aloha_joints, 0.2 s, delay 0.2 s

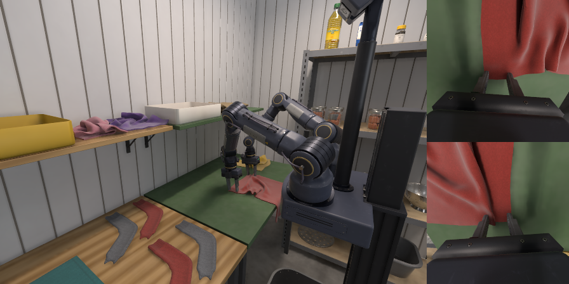R joints 16 59 4 88 -38 43 -72, 477 -271 19, -14 0 -99, 99 0 -14, 40. L joints -14 76 10 76 -34 48 -43, 476 -22 19, -14 -1 -99, -99 0 14, 40. Torso joints 590. Base. Camera -39 904 585, 56 -79 -27, -82 -58 1
[-0.250, 1.322, 0.166, 1.333, -0.600, 0.843, -0.750, 0.37, 0.279, 1.034, 0.071, 1.539, -0.672, 0.748, -1.250, 0.36, 0.590, 0.000, 0.000, 0.000]

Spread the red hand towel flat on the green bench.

[-0.328, 1.280, 0.075, 1.460, -0.682, 0.648, -0.615, 0.37, 0.257, 0.987, 0.009, 1.669, -0.753, 0.520, -1.161, 0.37, 0.590, 0.000, 0.000, 0.000]
